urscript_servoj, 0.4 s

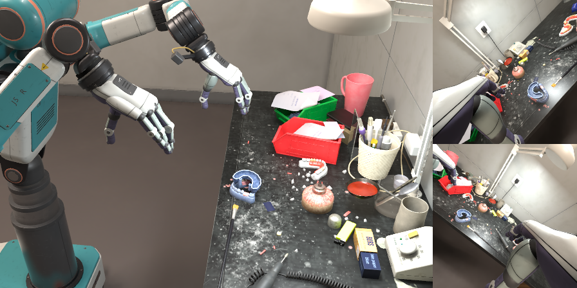R joints 115 77 -60 117 88 -98 38, 473 -338 282, 0 0 -100, 100 0 0, 93, tips 15 -10 122, 21 103 119, 4 105 123, -13 105 119, -28 101 98. L joints 118 23 -85 97 72 -83 65, 603 -25 194, -1 1 -100, -98 17 1, 89, tips 15 4 123, 21 -99 121, 4 -100 123, -12 -100 120, -28 -97 101. Torso joints 208. Camera 692 -1035 735, -9 84 -54, 99 11 0
servoj([2.0124, 1.3373, -1.0530, 2.0363, 1.5348, -1.7112, 0.6705]) # right
rq_move(0) # right
set_thumb([0.015, -0.010, 0.122]) # right
set_index([0.021, 0.103, 0.119]) # right
set_middle([0.004, 0.105, 0.123]) # right
set_ring([-0.013, 0.105, 0.119]) # right
set_little([-0.028, 0.101, 0.098]) # right
servoj([2.0544, 0.4011, -1.4919, 1.6952, 1.2606, -1.4510, 1.1399]) # left
rq_move(12) # left
set_thumb([0.015, 0.004, 0.123]) # left
set_index([0.021, -0.099, 0.121]) # left
set_middle([0.004, -0.100, 0.123]) # left
set_ring([-0.012, -0.100, 0.120]) # left
set_little([-0.028, -0.097, 0.101]) # left
set_torso([0.208])

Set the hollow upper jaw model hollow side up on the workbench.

servoj([2.0131, 1.3372, -1.0523, 2.0355, 1.5360, -1.7119, 0.6701]) # right
servoj([1.9656, 0.2090, -1.5337, 1.4287, 1.2019, -1.3043, 1.0033]) # left
rq_move(9) # left
set_thumb([0.015, 0.005, 0.122]) # left
set_ring([-0.013, -0.101, 0.119]) # left
set_little([-0.028, -0.099, 0.101]) # left
